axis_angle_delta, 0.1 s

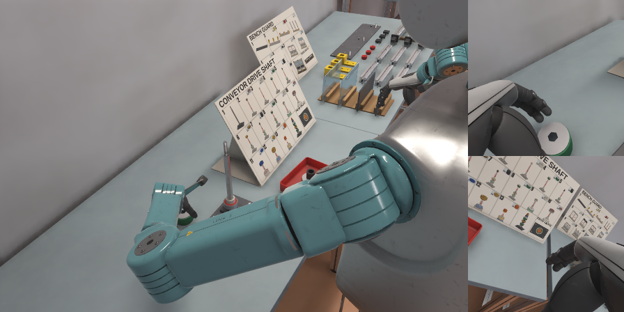R 404 -338 213, 0 0 -100, 100 0 0, 96, tips 15 -12 123, 21 106 124, 4 106 125. L 571 288 63, 8 -41 -91, -98 -19 0, 67, tips 15 -6 125, 24 -88 126, 6 -89 126. Base. Camera -194 554 844, 69 -39 -61, -54 -84 -6

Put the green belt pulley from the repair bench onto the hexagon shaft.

right position: 0.0 0.0 -0.1
left position: 1.3 0.2 -1.7; rotation: 0.64 -0.44 -0.63 0.1; thumb: 0.0 0.0 0.0; index: 0.0 0.0 0.0; middle: 0.0 0.0 0.0
base: 0.0 0.0 0.0
